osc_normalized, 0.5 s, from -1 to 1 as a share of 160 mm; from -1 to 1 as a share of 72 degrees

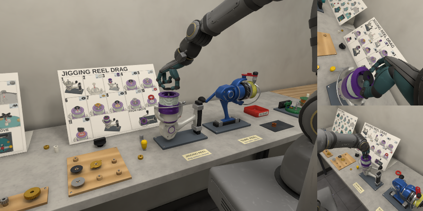R 465 208 211, 0 1 -100, 81 58 0, 17, tips 14 18 91, 15 58 92, 5 37 57. Base. Camera -198 400 390, 92 -22 -33, -23 -97 -1

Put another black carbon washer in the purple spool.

[0.000, -0.003, -0.023, -0.002, 0.001, -0.002, 0.66, 0.000, 0.000, 0.000, 0.000, 0.000, 0.000, 0.000, 0.000, 0.000, 0.000, 0.000, 0.000]
